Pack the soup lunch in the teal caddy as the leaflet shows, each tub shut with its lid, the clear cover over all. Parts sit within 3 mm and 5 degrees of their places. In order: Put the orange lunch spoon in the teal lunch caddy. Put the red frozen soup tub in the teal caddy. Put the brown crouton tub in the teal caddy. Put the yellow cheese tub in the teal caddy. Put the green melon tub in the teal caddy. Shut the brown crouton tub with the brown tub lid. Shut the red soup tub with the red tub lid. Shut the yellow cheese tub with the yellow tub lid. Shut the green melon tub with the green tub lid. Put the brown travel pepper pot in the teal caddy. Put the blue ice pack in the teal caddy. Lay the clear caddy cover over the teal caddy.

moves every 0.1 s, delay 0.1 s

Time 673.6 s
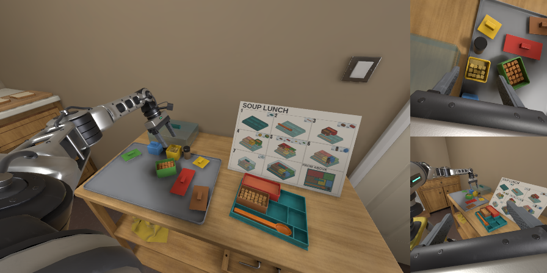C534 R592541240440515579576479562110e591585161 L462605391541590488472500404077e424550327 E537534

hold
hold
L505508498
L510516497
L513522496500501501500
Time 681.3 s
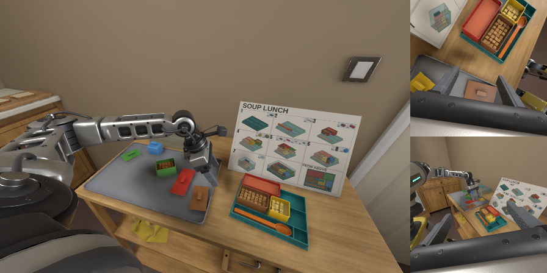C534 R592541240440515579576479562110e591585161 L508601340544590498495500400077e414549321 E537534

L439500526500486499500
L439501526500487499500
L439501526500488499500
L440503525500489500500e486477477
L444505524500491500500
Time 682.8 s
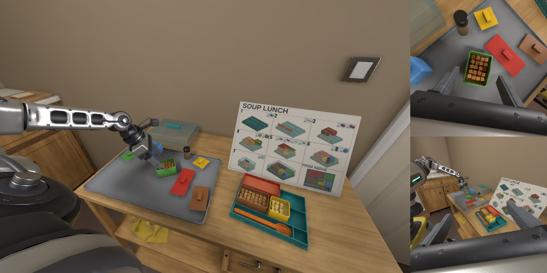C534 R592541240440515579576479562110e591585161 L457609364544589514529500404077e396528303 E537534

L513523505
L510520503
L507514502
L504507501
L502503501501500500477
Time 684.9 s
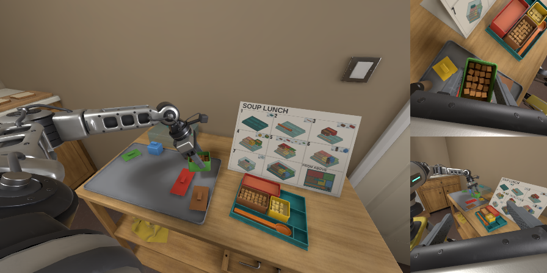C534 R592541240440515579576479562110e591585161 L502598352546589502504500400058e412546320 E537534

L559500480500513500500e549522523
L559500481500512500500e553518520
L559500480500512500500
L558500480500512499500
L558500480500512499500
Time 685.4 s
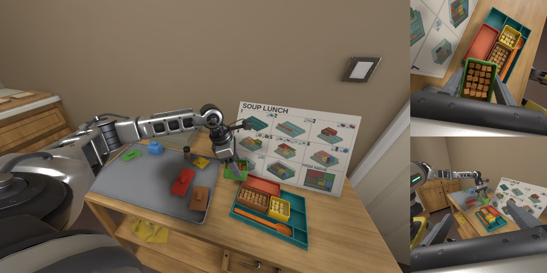C534 R592541240440515579576479562110e591585161 L534598341546588491481500402058e438557331 E537534

L559500480500511499500
L559500480501510500500
L557502481501509500500
L553504483500507499500
L546507485500506499500
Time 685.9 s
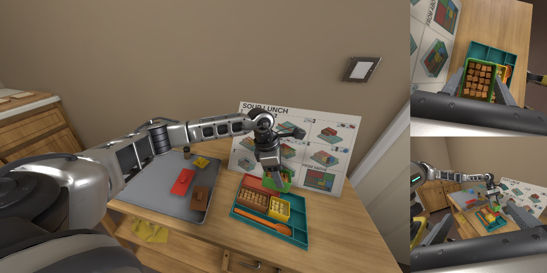C534 R592541240440515579576479562110e591585161 L565599331543588482462500408058e470560332 E537534

L531510491
L516512495
L505509499
L500503500500500500500
L499500501
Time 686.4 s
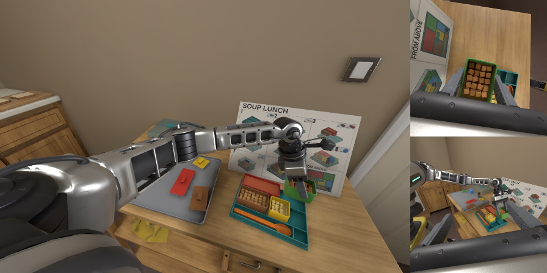C534 R592541240440515579576479562110e591585161 L580604325543588480457500410058e485561327 E537534

hold
L500500501
L500503501
L499508501500500501500
L499516501
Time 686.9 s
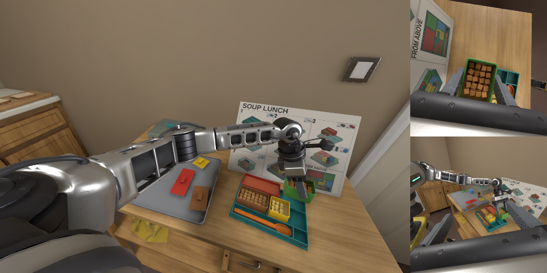C534 R592541240440515579576479562110e591585161 L580604326542588480456500410058e485561327 E537534

L500521501
L500521500
L500518500
L500514500
L499512500
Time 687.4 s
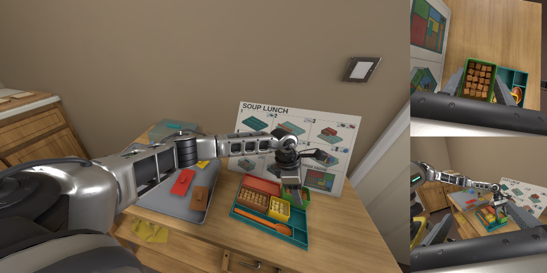C534 R592541240440515579576479562110e591585161 L580614326542589480456500410058e486565325 E537534

L500511500
L500509500
hold
L499502500
hold
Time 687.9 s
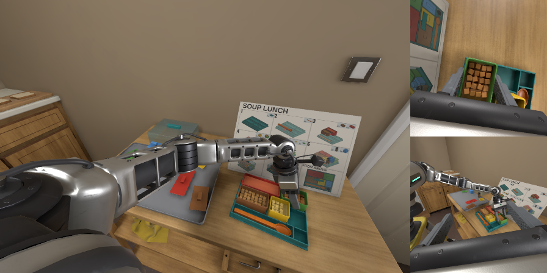C534 R592541240440515579576479562110e591585161 L580619326542588480456500410058e486567324 E537534

hold
L500502500500500501510
L500502500500500501508
hold
hold
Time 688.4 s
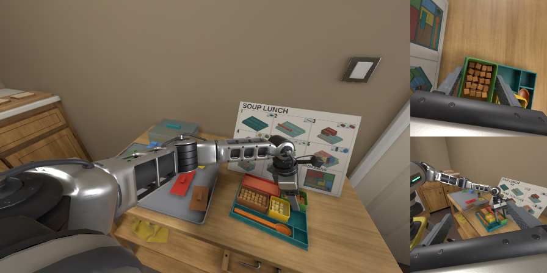C534 R592541240440515579576479562110e591585161 L580620326542589480456500410066e486567324 E537534

L500494500
L500484500
L494475501
L484471501500499500500
L468474502500498500500
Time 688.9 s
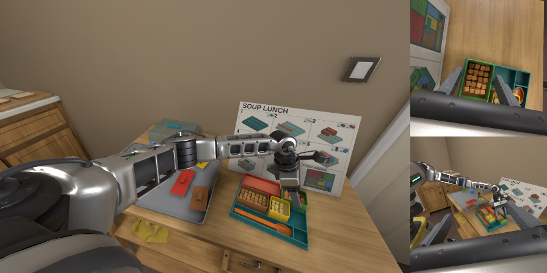C534 R592541240440515579576479562110e591585161 L579614326542589480456500410066e484565326 E537534

L451482504500496501500
L439490504500494501500
L434495504500493501500
L433499504500493501500
L433500504500492502500
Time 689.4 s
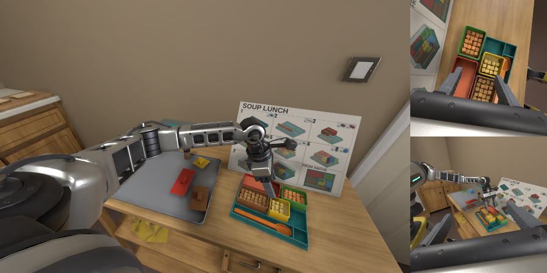C534 R592541240440515579576479562110e591585161 L553605328543589485465501407066e457562332 E537534

L433500504499492502484
L433501505499492502500
L433502505500492501500
L433502504500493501500
L436503504500494501500
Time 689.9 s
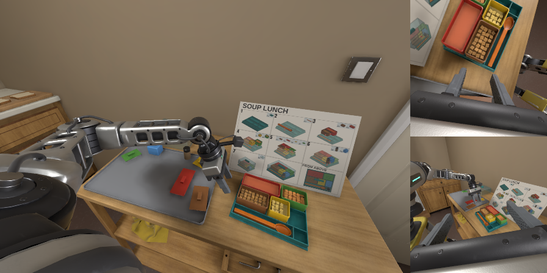C534 R592541240440515579576479562110e591585161 L517605331543590491479501402050e422554325 E537534

L441506504500495502500
L455510503499496501500
L476513501
L491512500
L498506500500500501500
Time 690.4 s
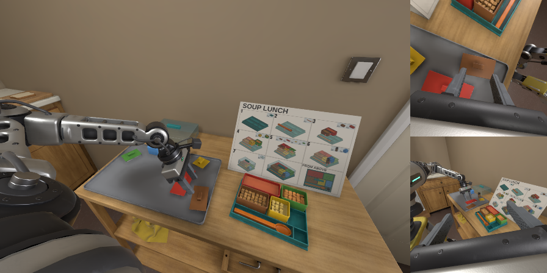C534 R592541240440515579576479562110e591586161 L491609333542590495487500401050e403539312 E537534

hold
hold
hold
L504508500
L509517500
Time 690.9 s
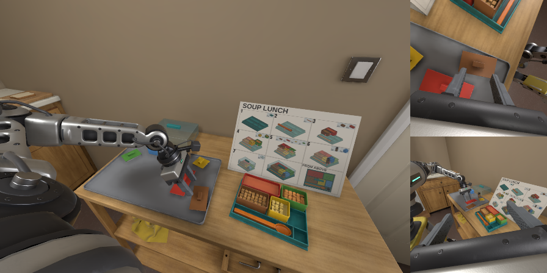C534 R592541240440515579576479562110e591585161 L491610333542591495487500401050e403539312 E537534

L512523499
L513524498
L510520498
L507513499
L504507500
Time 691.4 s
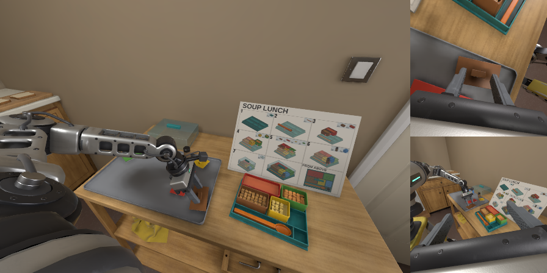C534 R592541240440515579576479562110e591585161 L496621332542591494487500401050e408547316 E537534

L502503500501500500466
hold
hold
hold
L500498500
L500489499
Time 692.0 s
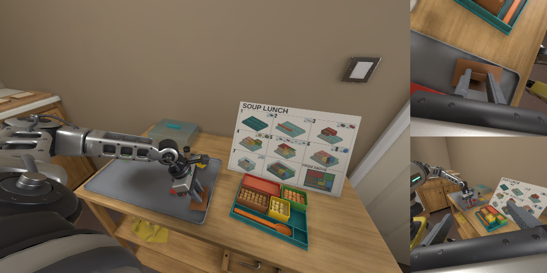C534 R592541240440515579576479562110e591585161 L497622332542591495487501401031e409548317 E537534

L502478500500498500500
L511466500500489500500
L521459499500479500500
L532465498500471500500
L539477498500466500500e533521522
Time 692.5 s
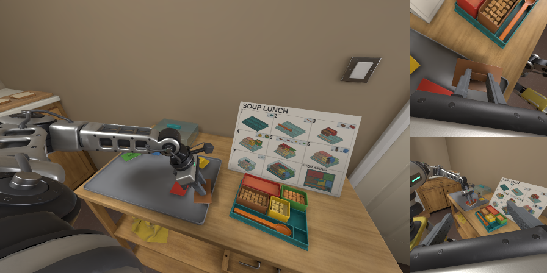C534 R592541240440515579576479562110e591585161 L502609332542591502503501400031e409546318 E537534

L542487498500463500500e547527526
L542493497500462500500
L543498496500463499500
L543501496501464500500
L545504495500466500500
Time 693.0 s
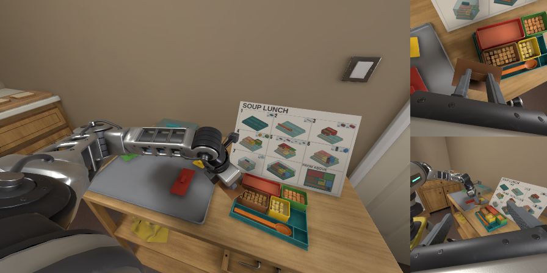C534 R592541240440515579576479562110e591585161 L523602330533591527563500423031e435560329 E537534

L545507494500470500500
L533512494501481500500
L518513496501492499500
L506510499500498499500
hold
